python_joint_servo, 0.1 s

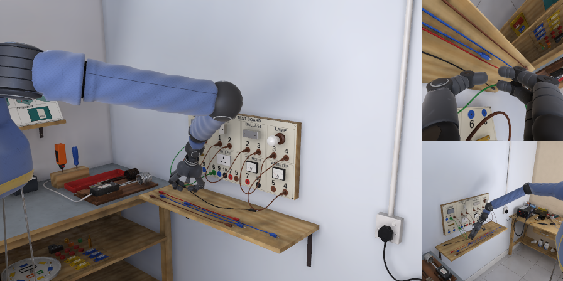R joints 74 55 -100 88 -34 -3 16, 890 -354 903, 41 34 -84, -27 93 25, 17, tips 0 -20 158, 15 19 160, -15 19 160. Torso joints 887. Base. Camera -832 -1059 1577, 92 31 -24, 32 -95 -1
arm.servo_j([1.285, 0.961, -1.750, 1.539, -0.587, -0.060, 0.284])
arm.gripper.move(0.017)
arm.move_thumb(0.000, -0.020, 0.158)
arm.move_index(0.015, 0.019, 0.160)
arm.move_middle(-0.015, 0.019, 0.160)
torso.move(0.887)
base.move(0.000, 0.000, 0.000)

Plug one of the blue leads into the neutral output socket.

arm.servo_j([1.272, 0.947, -1.753, 1.501, -0.575, -0.029, 0.247])
arm.move_index(0.015, 0.020, 0.160)
arm.move_middle(-0.015, 0.018, 0.159)
